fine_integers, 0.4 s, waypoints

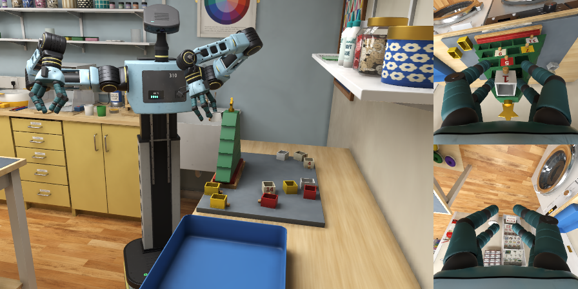R 424 -441 1180, 40 -12 -91, 30 95 0, 22, tips 18 -19 131, 19 20 131, -19 19 131, -19 -19 131. L 406 115 1131, 28 32 -90, -77 64 -1, 48, tips 19 32 131, 19 -32 131, -19 -25 133, -19 26 133. Base. Camera 1660 -269 1417, -91 30 -30, 31 95 2
42406,-44082,118026,4077,26825,-898,2245,1834,-1913,13133,1857,1952,13108,-1857,1911,13104,-1857,-1931,13116,40596,11503,113070,-11545,24715,2512,4770,1856,3189,13061,1857,-3200,13104,-1857,-2548,13327,-1857,2577,13291,0,0,0

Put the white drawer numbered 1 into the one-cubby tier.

42398,-44097,118020,4078,26825,-910,2250,1834,-1913,13135,1857,1949,13113,-1857,1910,13109,-1857,-1965,13101,40989,12247,113059,-12239,24912,2400,4760,1856,3202,13063,1857,-3216,13063,-1857,-1221,13061,-1857,1214,12987,0,24,-5
